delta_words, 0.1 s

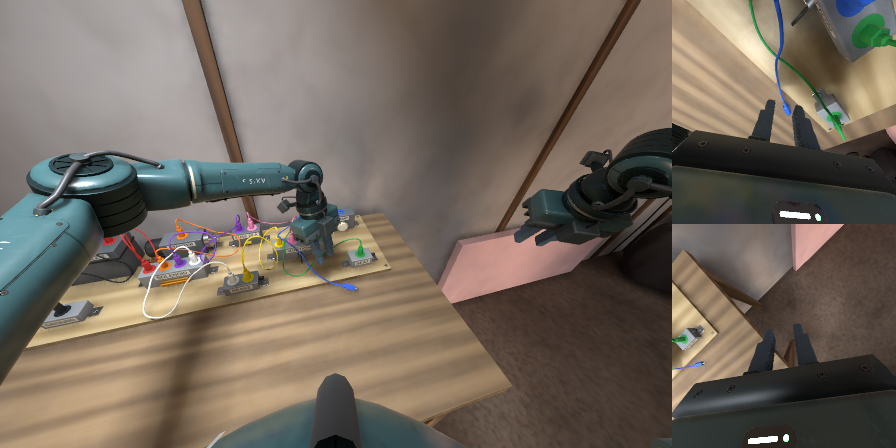R 382 291 329, 10 90 42, 97 1 -26, 26. L -29 409 395, 18 97 -13, 65 -1 76, 26. Base. Head 0 38. Camera 506, 0 62 79, 100 0 0

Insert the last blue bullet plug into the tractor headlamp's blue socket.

R right 0 L right 13 down 7 near 9 tipnear 4 ccw 7 tipright 5 B500500500
